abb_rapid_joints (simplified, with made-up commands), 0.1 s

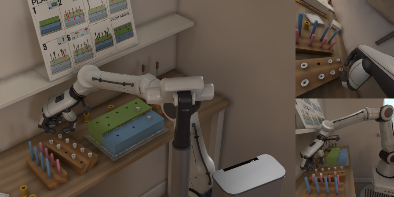R joints -24 10 96 -134 -53 131, 579 340 58, 10 0 -99, 37 93 3, 9, tips 24 45 155, 25 89 156, 9 61 105, -14 57 94, -30 55 84. Torso joints 301. Base. Camera -924 670 1292, 74 -35 -58, -43 -90 0
MoveAbsJ [-24.3,10.3,95.9,-133.6,-52.8,130.9], v10, fine, tool0;
g_MoveTo 8.8;
Set_thumb [24.5,45.0,154.5];
Set_index [25.0,88.8,156.5];
Set_middle [8.8,61.4,104.9];
Set_ring [-13.8,56.9,94.2];
Set_little [-30.0,55.2,84.5];
Set_torso [301.4];
Set_base [0.0,0.0,0.0];

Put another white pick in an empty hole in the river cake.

MoveAbsJ [-24.4,10.1,97.0,-133.5,-51.8,130.0], v50, fine, tool0;
Set_thumb [24.3,44.6,154.5];
Set_index [25.0,88.5,156.3];
Set_middle [9.2,61.9,105.0];
Set_ring [-13.9,57.0,94.2];
Set_little [-29.7,55.1,84.5];
Set_base [0.1,-0.1,0.0];
